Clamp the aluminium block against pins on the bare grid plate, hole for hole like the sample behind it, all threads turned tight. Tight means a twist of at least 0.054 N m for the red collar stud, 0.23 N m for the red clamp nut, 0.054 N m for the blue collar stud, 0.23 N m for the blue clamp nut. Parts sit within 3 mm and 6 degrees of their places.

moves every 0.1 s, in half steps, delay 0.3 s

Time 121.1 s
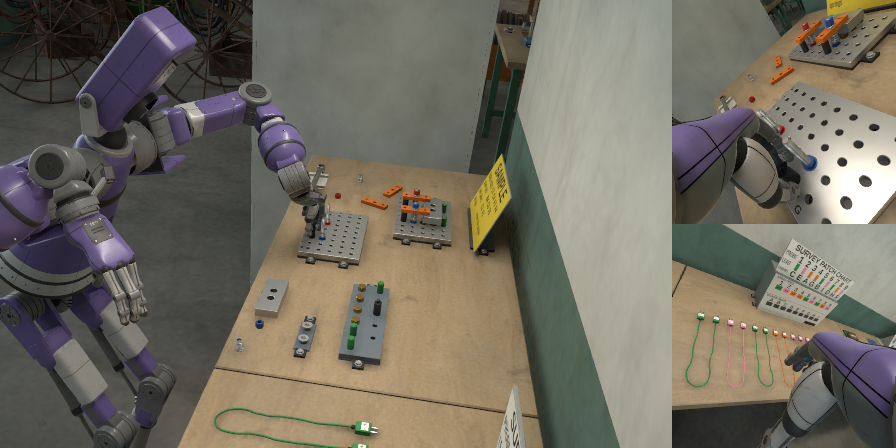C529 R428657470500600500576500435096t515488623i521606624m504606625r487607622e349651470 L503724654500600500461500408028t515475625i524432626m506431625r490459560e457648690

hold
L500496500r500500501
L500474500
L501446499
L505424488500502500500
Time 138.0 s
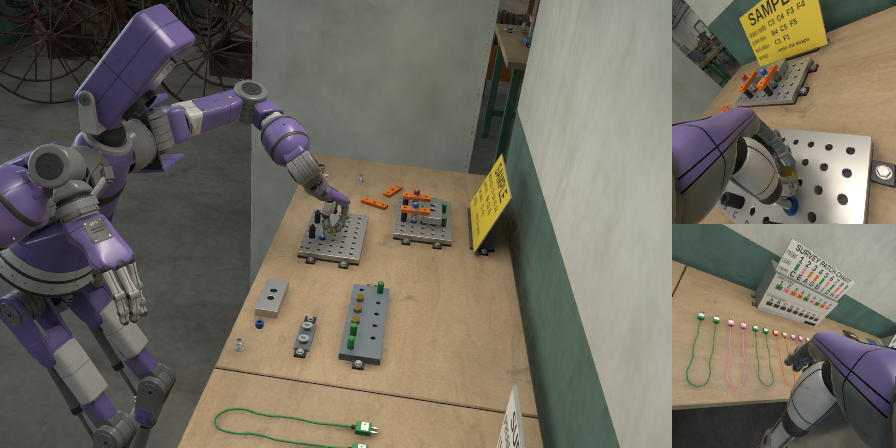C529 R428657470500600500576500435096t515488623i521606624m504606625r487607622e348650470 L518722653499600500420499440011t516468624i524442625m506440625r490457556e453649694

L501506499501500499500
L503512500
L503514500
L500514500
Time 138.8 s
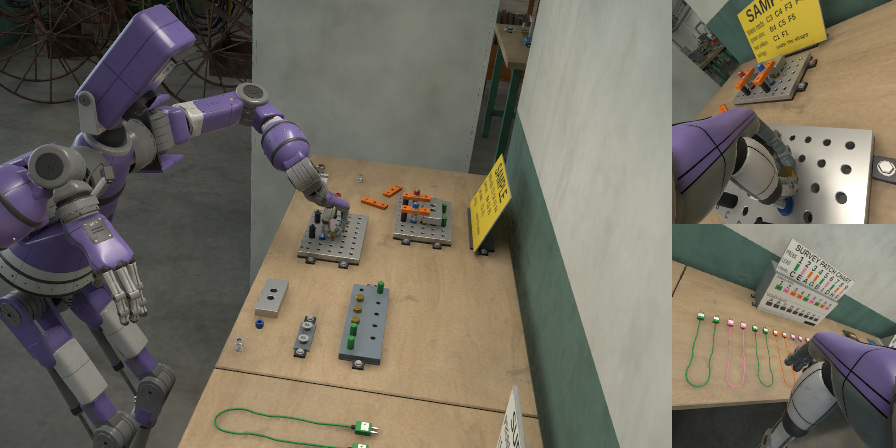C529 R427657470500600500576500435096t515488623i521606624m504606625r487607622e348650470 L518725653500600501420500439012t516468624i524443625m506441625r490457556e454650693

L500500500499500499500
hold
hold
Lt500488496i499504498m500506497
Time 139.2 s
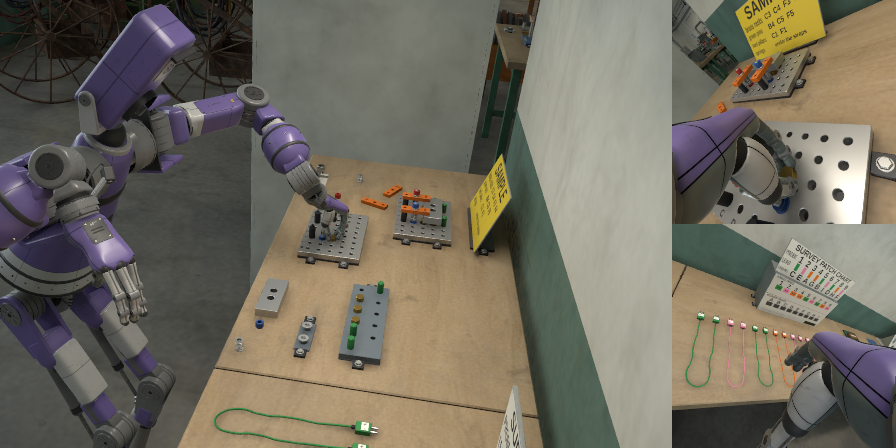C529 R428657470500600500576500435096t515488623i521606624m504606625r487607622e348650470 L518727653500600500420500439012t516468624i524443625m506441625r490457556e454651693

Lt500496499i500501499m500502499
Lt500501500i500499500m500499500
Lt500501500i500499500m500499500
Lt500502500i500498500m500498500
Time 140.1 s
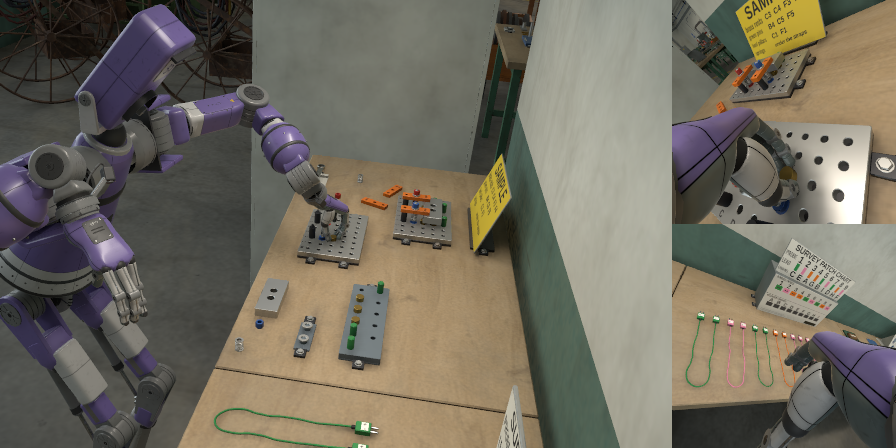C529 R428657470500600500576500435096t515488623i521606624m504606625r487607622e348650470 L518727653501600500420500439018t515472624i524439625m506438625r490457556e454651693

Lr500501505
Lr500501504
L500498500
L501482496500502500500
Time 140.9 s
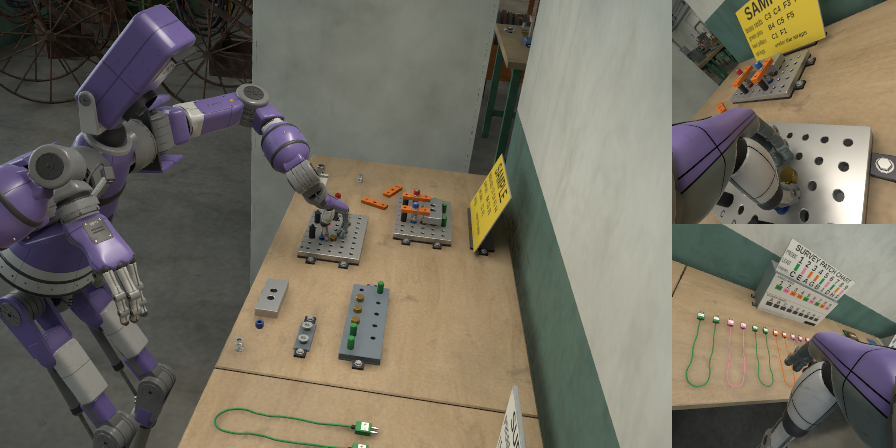C529 R428657470500600500576500435096t515488623i521606624m504606625r487607622e348650470 L518725652501600500420500440030t515476624i524431626m506430625r490460566e454650693

L526488405500532500500e541484448
L525488402499534499500
L524490404500534500500
L523492408500532500500
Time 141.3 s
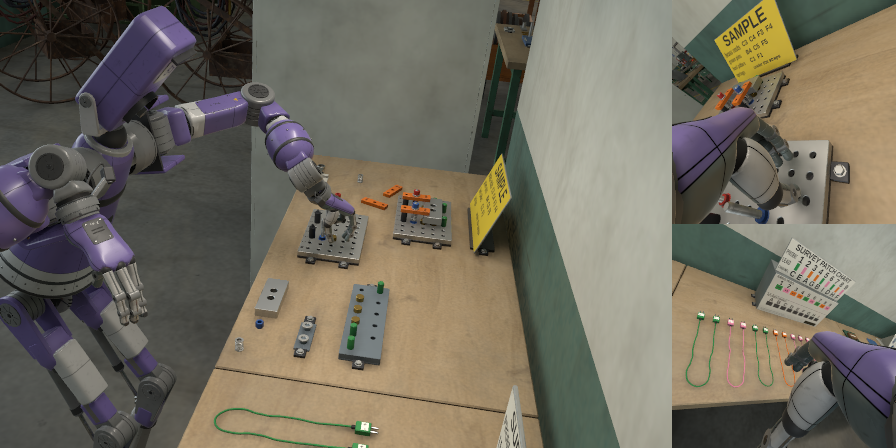C529 R428657470500600500576500435096t515488623i521606624m504606625r487607622e349651470 L523720635500600501410500457030t515476624i524431626m506430625r490460566e462646683

L526490405499532499500
L526490405499532499500e528492442
L524490404500532500500e527490433
L523490405500532500500e523494435
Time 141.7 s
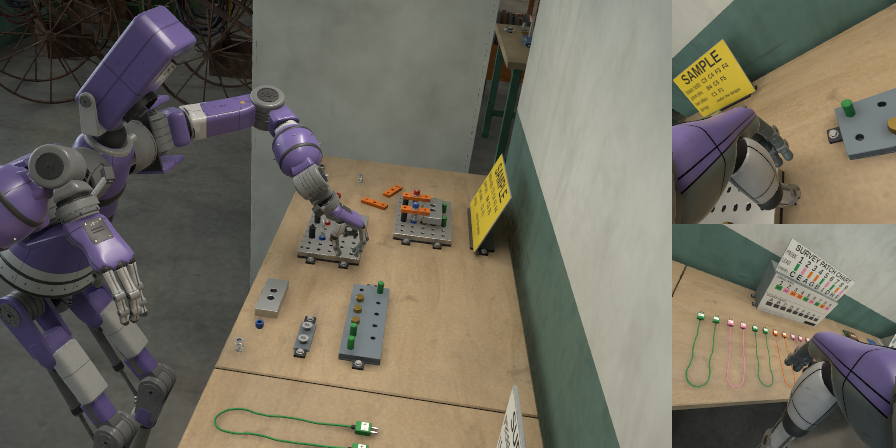C529 R428657470500600500576500435096t515488623i521606624m504606625r487607622e348651470 L528718614500600501402500482030t515476624i524431626m506430625r490460566e470646671

L524492409499532499500
L515514441500522500500
L508526473499510499500
L502522494
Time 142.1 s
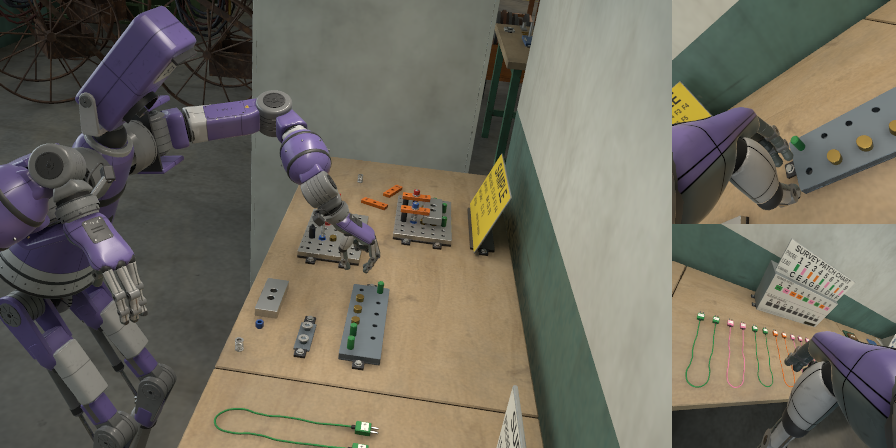C529 R428657470500600500576500435096t515488623i521606624m504606625r487607622e348651470 L533716595500600501400500503030t515476624i524431626m506430625r490460566e474644660

L500508500
hold
hold
L500512492
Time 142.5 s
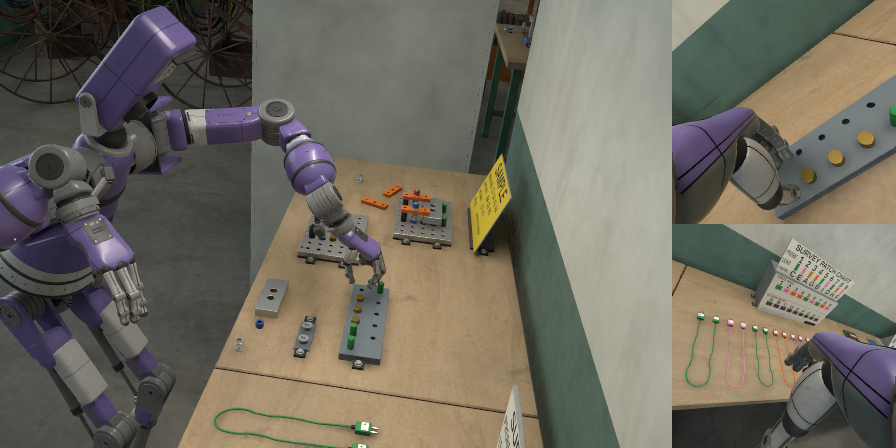C529 R428657470500600500576500435096t515488623i521606624m504606625r487607622e348651470 L535719587501600500401501514030t515476624i524431626m506430625r490460566e476647653

L502522483
L500528482500500503500
L501528487
L500524494500500500500
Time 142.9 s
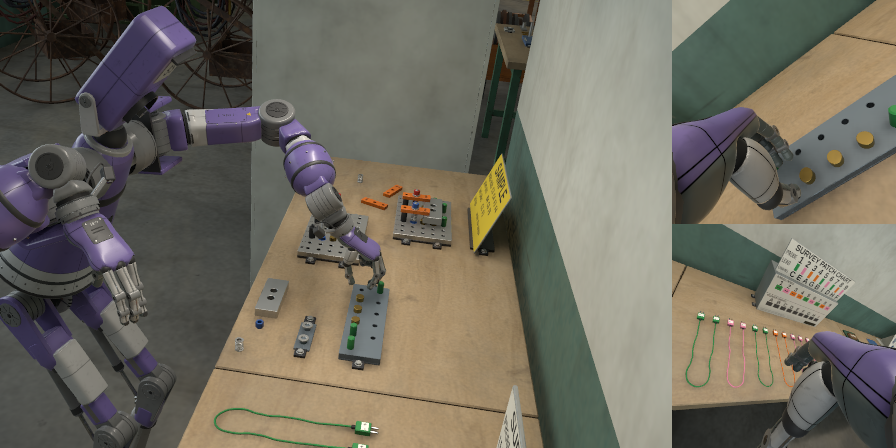C529 R428657470500600500576500435096t515488623i521606624m504606625r487607622e348651470 L535721586501600500401501513030t515476624i524431626m506430625r490460566e476648653

L499518499
L500510500
L500504500
hold
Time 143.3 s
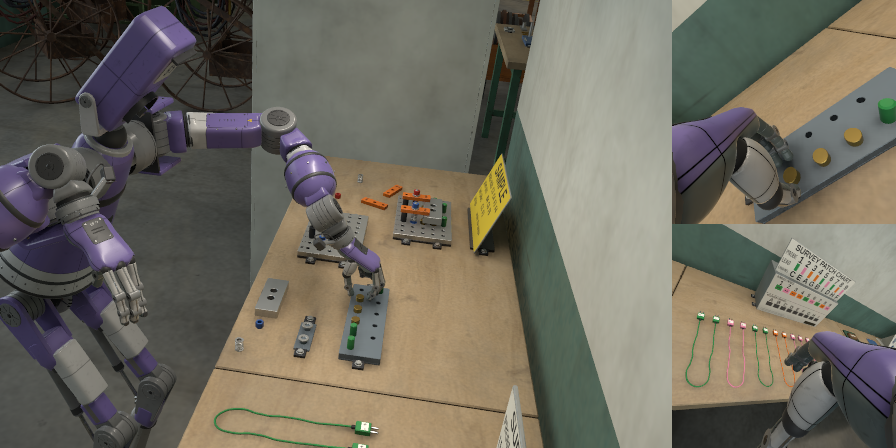C529 R428657470500600500576500435096t515488623i521606624m504606625r487607622e348651470 L535726583500600500401500514030t515476624i524431626m506430625r490460566e477651649

hold
Lt500497500i500505500m500503500
Lt500495500i500507500m500505500
Li500507500m500505500
Lt499496500i500507500m500505500
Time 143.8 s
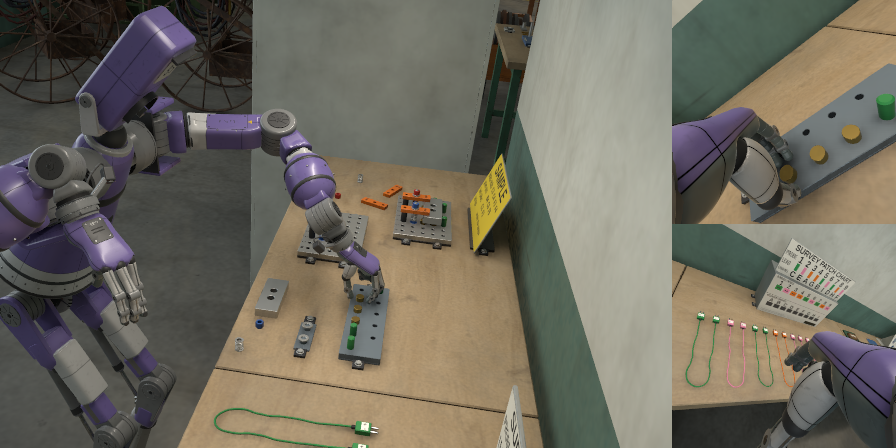C529 R428657470500600500576500435096t515488623i521606624m504606625r487607622e348651470 L535728583500600500401500514030t515476624i524431626m506430625r490460566e477652649

Lt499496500i500507500m500505500
Lt500496500i500507499m500505500
Lt500501500i499502499m500506500
Lt501499500i499503499m500501500
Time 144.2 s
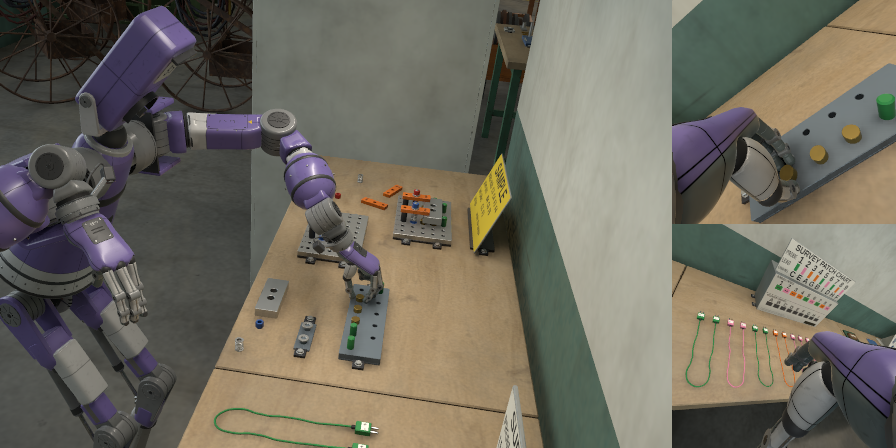C529 R428657470500600500576500435096t515488623i521606624m504606625r487607622e348651470 L535728583500600500401500514018t515471624i524439626m506436625r490460566e477652649

Lt501491498i498506498m500503498
Lt501485496i498508498m500504497r500500497
L500496500
L500476503i499508497m499505498r500500497e499482504
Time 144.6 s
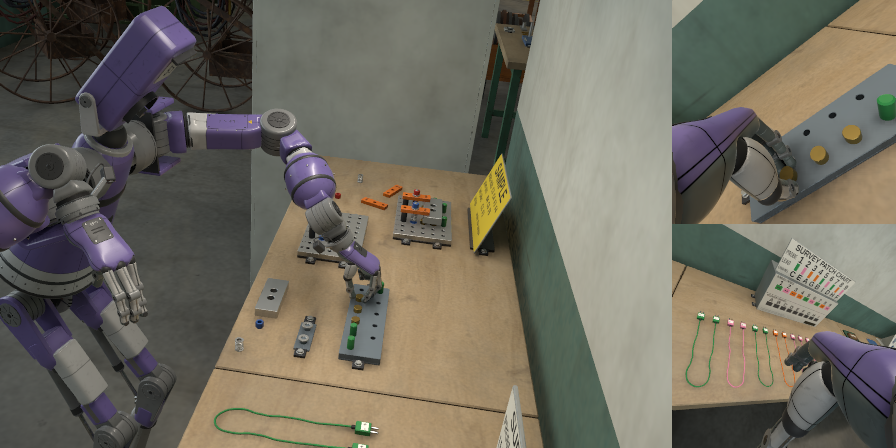C529 R428657470500600500576500435096t515488623i521606624m504606625r487607622e348651470 L535728583500600500401500514014t515471625i524442626m506440626r490460566e477652649

L499456510500502500500r500500497e497468513
L494460540500512500500
L487474574500524500500t503486496i498508497m500507497r500500497
L484488596500532500500t503485496r500499497
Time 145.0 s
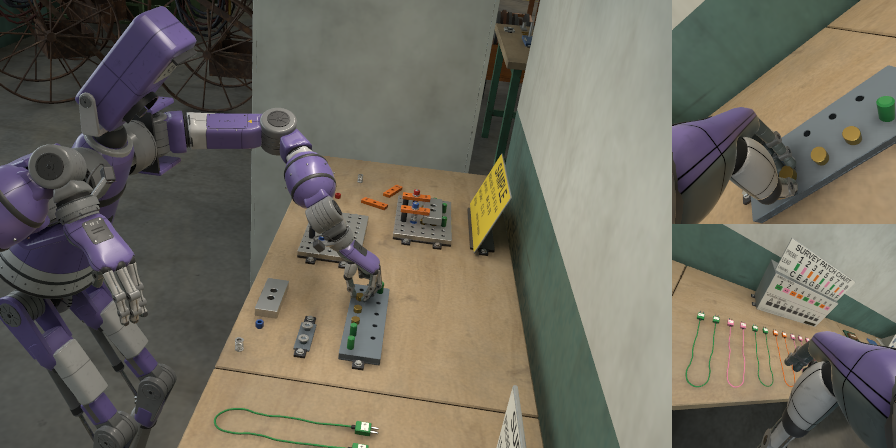C529 R428657470500600500576500435096t515488623i521606624m504606625r487607622e348651470 L535726583500600500401500514012t514468624i524443626m506440625r490460563e477650649

L483494603500534500500t503484495i498508497
L483498603499534501500t503483494i497509497m500508496r500499498e452496594
L483498603499534501500r500499498
L485496604500534500500
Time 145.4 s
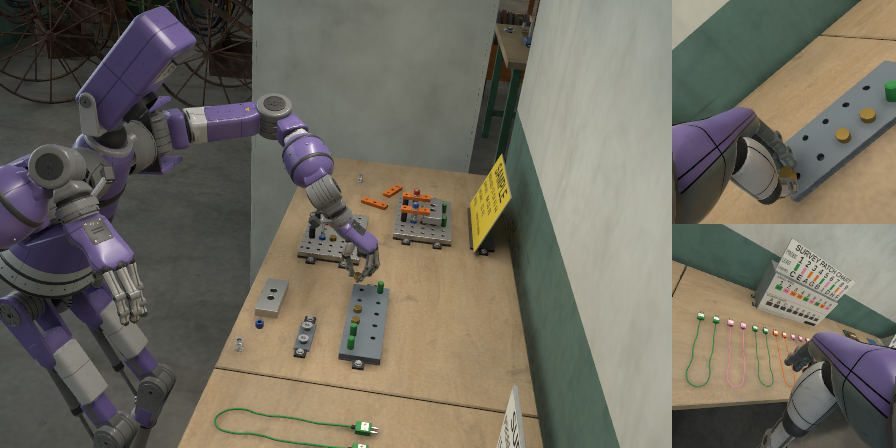C529 R428657470500600500576500435096t515488623i521606624m504606625r487607622e348651470 L533719597500600500404500529011t514468624i525444626m506440625r490459559e472647666

L485498604501534501500r499499499
L485498601501534501500
L485498601500534500500
L485498601500534500500
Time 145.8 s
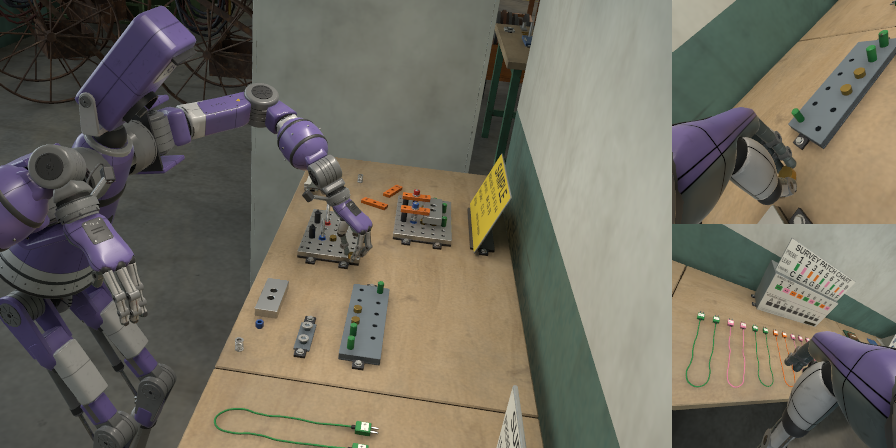C529 R428657470500600500576500435096t515488623i521606624m504606625r487607622e348651470 L529719623500600500417500555011t514468624i524443626m506440625r490458556e457648689

L483498603500536500500
L483498600501536501500
L483498600501534501500
L483498600500534500500
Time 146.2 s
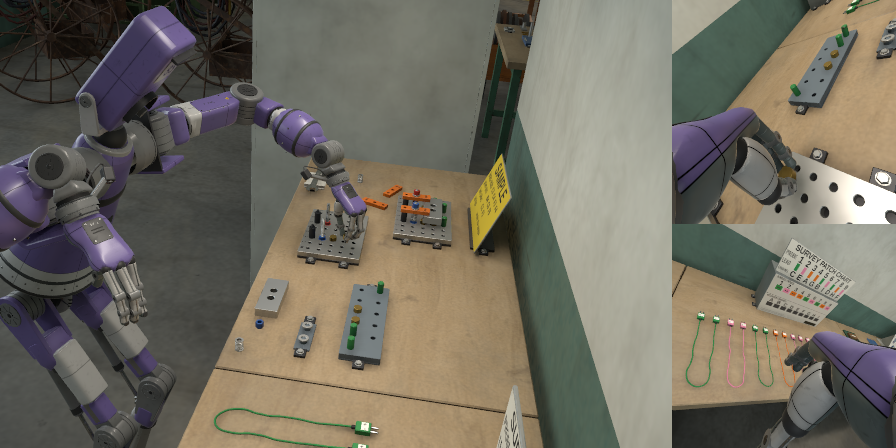C529 R428657470500600500576500435096t515488623i521606624m504606625r487607622e348651470 L525718646500600500433500574011t514468624i524443626m506440625r489457556e447653699

L486500594501532499500
L491516564501524499500
L496530531501512501500e512500492
L499524513501504501500t502486496i498509497m500507497
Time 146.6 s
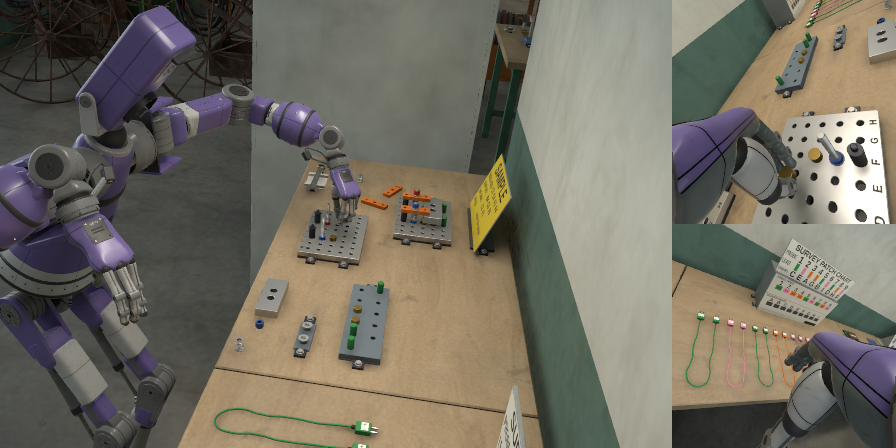C529 R428657470500600500576500435096t515488623i521606624m504606625r487607622e348651470 L522718666500600499452500588011t514468624i524443626m506440625r489457556e443654702

Lt502488497i499508497m500506498
hold
hold
L497506497i498506498
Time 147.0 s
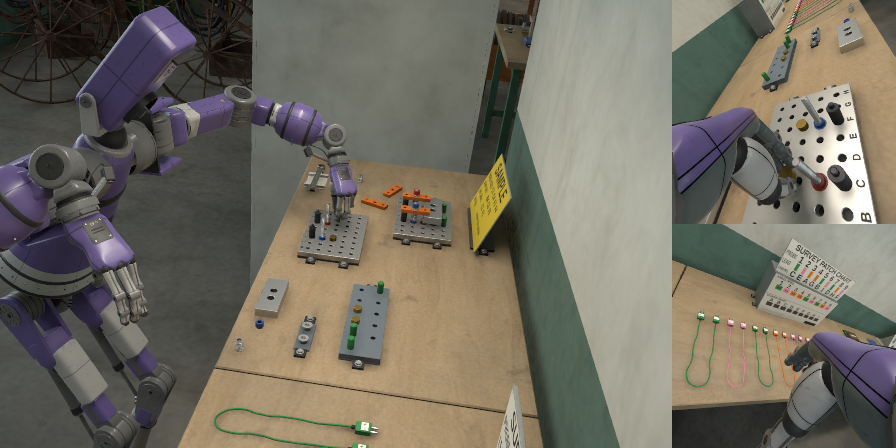C529 R428657470500600500576500435096t515488623i521606624m504606625r487607622e349651470 L521722675500600500462500592011t514468624i524443626m506440625r489457556e444655701

L496512496
L497514497
L499514499
L500516500
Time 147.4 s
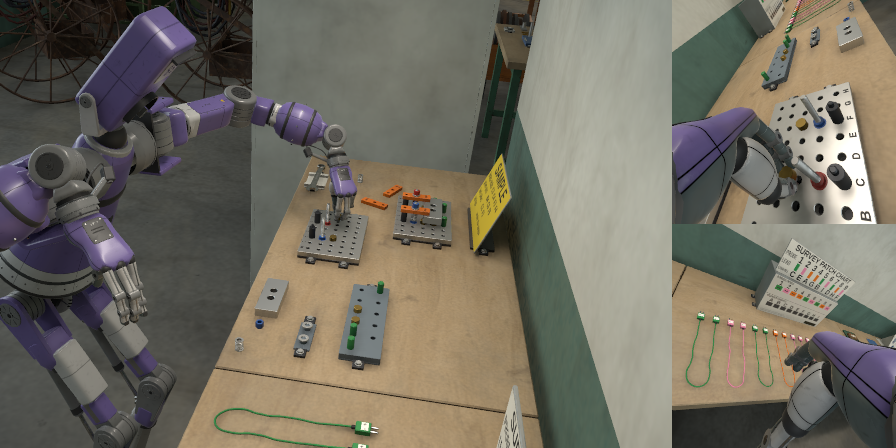C529 R428657470500600500576500435096t515488623i521606624m504606625r487607622e349651470 L521722675500600500462500592011t514469624i525444626m506440625r489457556e444655701

L500516500
L500510500
hold
L500500500
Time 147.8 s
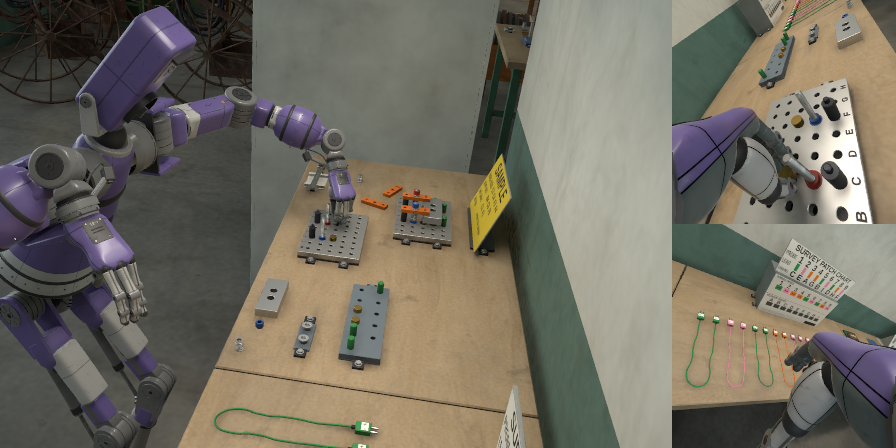C529 R428657470500600500576500435096t515488623i521606624m504606625r487607622e349651470 L520726675500600500462500592011t514468624i524444626m506440625r489457556e445656701

hold
Lt502491497i499505498m500504498
Lt501497499i500502499m500502499
Lt500501500i500499500m500499500
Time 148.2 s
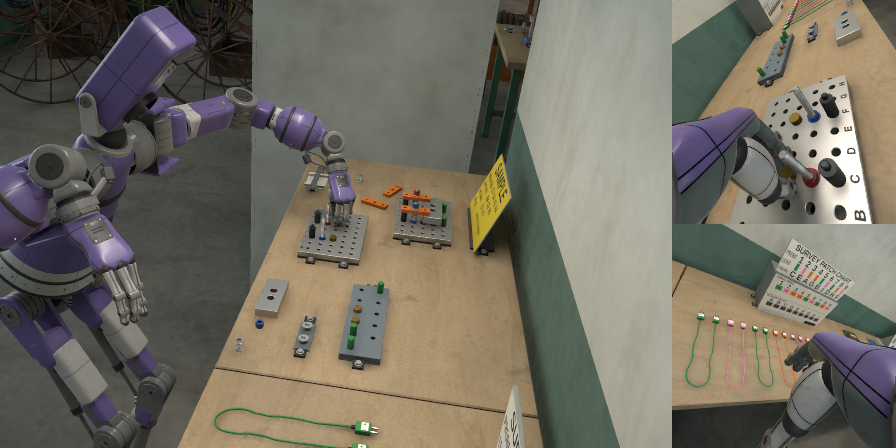C529 R428657470500600500576500435096t515488623i521606624m504606625r487607622e349651470 L520727675500600500462500592011t514468624i524444626m506440625r489457556e445656701

Lt500501500i500499500m500499500
Lt500502500i499498500m500498500
Lt500502500i500497500m500498500
Lt500505500i500493500m500494500r500501502
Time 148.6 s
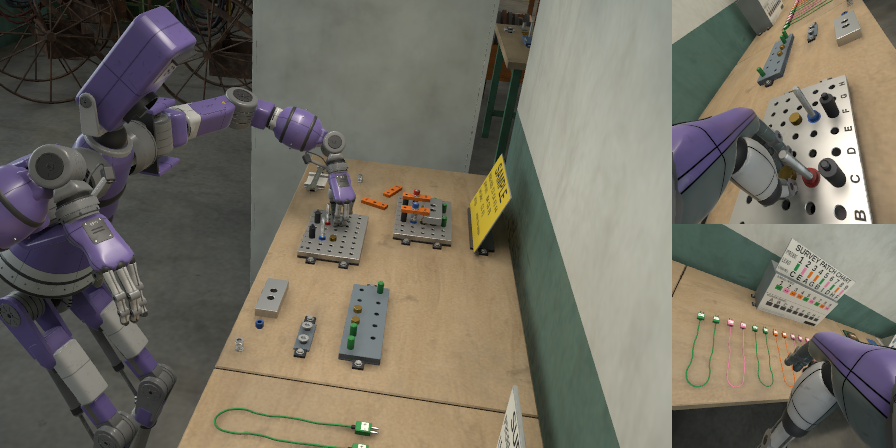C529 R428657470500600500576500435096t515488623i521606624m504606625r487607622e349651470 L520727675500600500462500592013t514470624i525443626m506439625r489457556e445656701

Lt501506500i500489500m500493500r500501505
Lt501503500i499491500r501501505
Lt501501500r501501506
Li499499500r500501505
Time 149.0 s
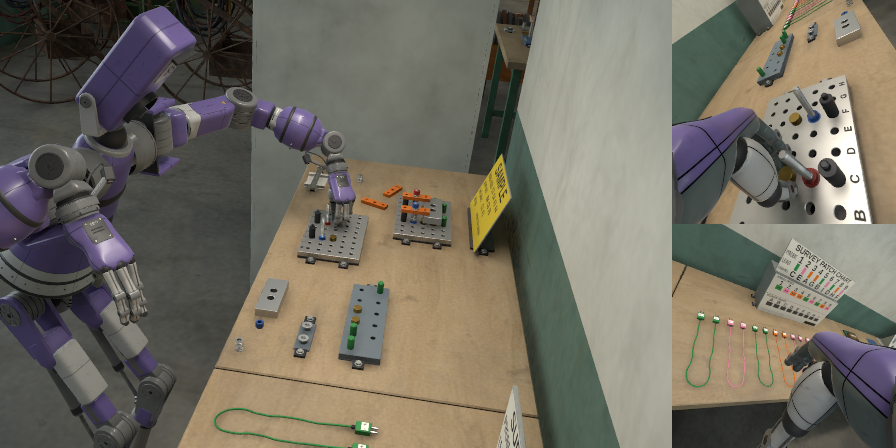C529 R428657470500600500576500435096t515488623i521606624m504606625r487607622e349651470 L520727675500600500462500592020t514473624i525439626m506436626r489457556e445656701

Lr500501504
hold
hold
L500496500
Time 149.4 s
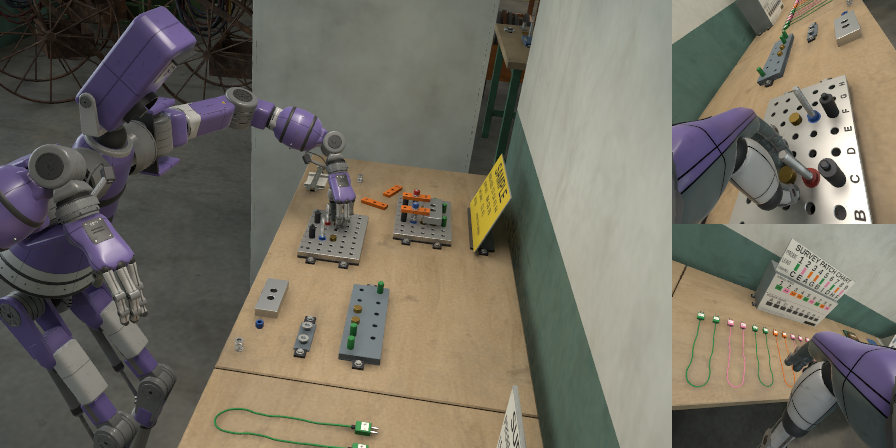C529 R428657470500600500576500435096t515488623i521606624m504606625r487607622e349651470 L520727675500600500462500592030t515476624i524430626m506431626r490459564e445656701

L500474500
L501450496
L503436479
L506434454500498500500
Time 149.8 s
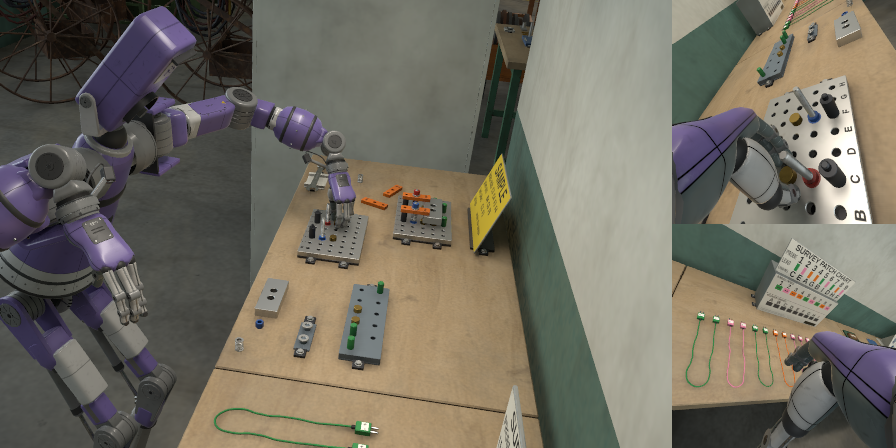C529 R428657470500600500576500435096t515488623i521606624m504606625r487607622e349651470 L520726675500600500462500592030t515476624i523431626m506431626r490460566e445656701

L511460427500494500500
L516490407500492500500
L517502397500492500500e533488478
L515504396500492500500e539484471
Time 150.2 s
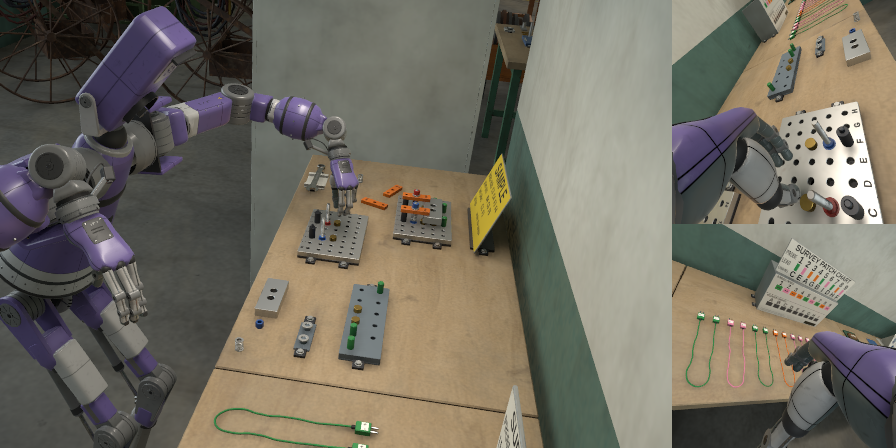C529 R428657470500600500576500435096t515488623i521606624m504606625r487607622e349651470 L521713668500600500460500592030t515476624i523431626m506431626r490460566e443653702

L516504394500492500500
L516504394500492500500
L517504397499492499500
L516504394499494499500e544484451
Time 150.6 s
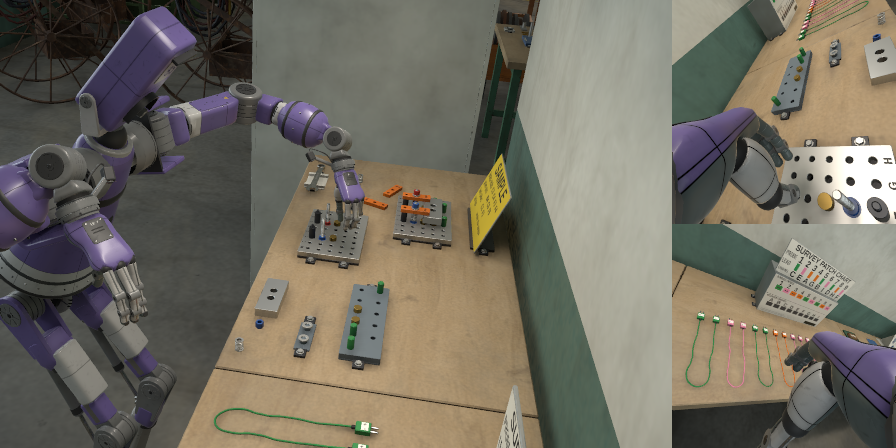C529 R428657470500600500576500435096t515488623i521606624m504606625r487607622e349651470 L525713645500600501455499589030t515476624i523431626m506431626r490460566e449651697

L515504399500492500500
L518502396500492500500
L515506396500492500500
L517502397499492499500e542482425
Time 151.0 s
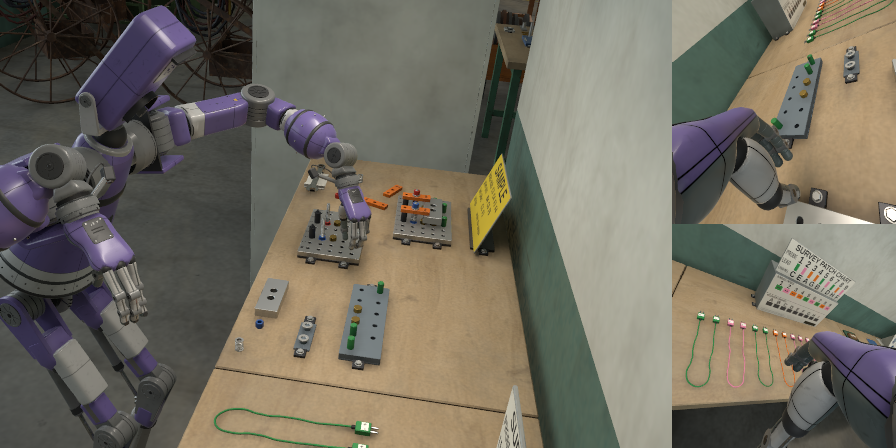C529 R428657470500600500576500435096t515488623i521606624m504606625r487607622e348650470 L529714619500600500449500586030t515476624i523431626m506431626r490460566e462647684

L517502397499492499500
L516502394499492499500
L516502394499492499500
L515506401500492500500
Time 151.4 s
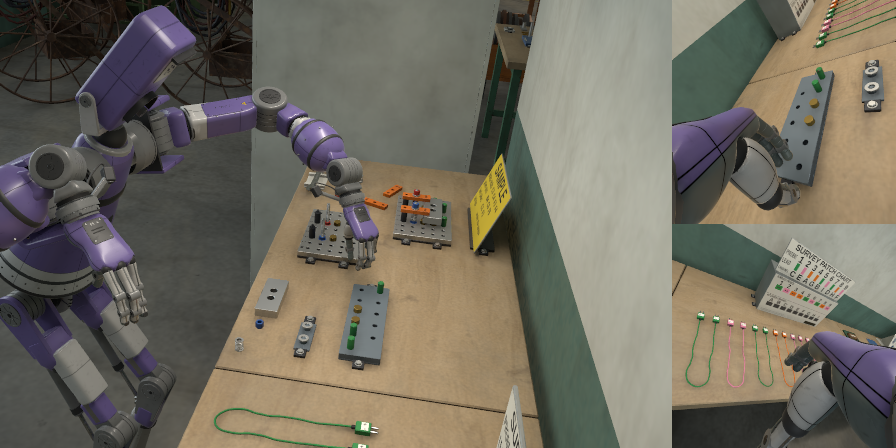C529 R428657470500600500576500435096t515488623i521606624m504606625r487607622e348651470 L532715599499600500445499583030t515476624i523431626m506431626r490460566e469645672

L510520434e516506434
L506532466500498497500
L502524489
hold
